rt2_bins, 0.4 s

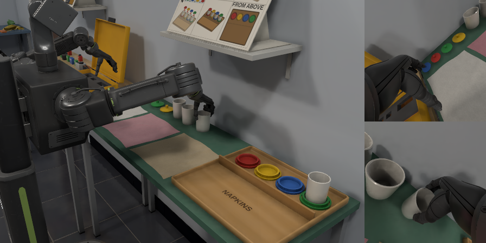R 628 -66 66, 0 0 -100, 100 1 0, 54, tips 13 7 105, 20 74 105, 5 74 105, -8 34 48, -18 34 43. L 415 405 182, 0 0 -100, -100 0 0, 81, tips 13 10 103, 18 -89 104, 3 -90 105, -11 -90 102, -24 -88 86. Base. Camera -225 -1116 645, 53 74 -41, 81 -58 0

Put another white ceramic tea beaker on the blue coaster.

0 128 128 134 128 128 128 130 128 128 128 128 128 128 128 128 128 128 128 128 128 128 128 128 128 128 128 128 128 0 128 128 128 128 128 128 128 128 128 128 128 128 128 128 128 128 128 128
